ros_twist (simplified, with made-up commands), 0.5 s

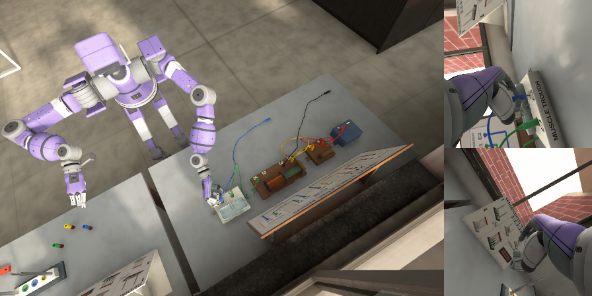R 547 -364 243, 50 -41 -77, 87 17 47, 13, tips 17 27 107, 17 67 108, 6 43 74, -10 40 66. L 768 147 56, 71 50 -49, -58 82 0, 2, tips 18 -34 106, 19 -57 108, 7 -45 63, -10 -43 56. Base. Camera 1081 123 1158, -45 12 -88, 46 88 -12

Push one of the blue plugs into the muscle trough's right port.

right_twist: {linear: {x: 0.000, y: 0.000, z: 0.000}, angular: {x: 0.00, y: 0.00, z: 0.00}}
right_gripper: {position: 0.013}
right_thumb: {thumb_x: 0.000, thumb_y: 0.000, thumb_z: 0.000}
right_index: {index_x: 0.000, index_y: 0.000, index_z: 0.000}
right_middle: {middle_x: 0.000, middle_y: 0.000, middle_z: 0.000}
right_ring: {ring_x: 0.000, ring_y: 0.000, ring_z: 0.000}
left_twist: {linear: {x: -0.001, y: 0.004, z: -0.025}, angular: {x: 0.00, y: 0.00, z: 0.00}}
left_gripper: {position: 0.000}
left_thumb: {thumb_x: 0.007, thumb_y: -0.047, thumb_z: -0.035}
left_index: {index_x: 0.010, index_y: 0.039, index_z: -0.036}
left_middle: {middle_x: 0.000, middle_y: 0.001, middle_z: 0.000}
left_ring: {ring_x: 0.000, ring_y: -0.002, ring_z: 0.001}
cmd_vel: {linear: {x: 0.000, y: 0.000}, angular: {z: 0.000}}
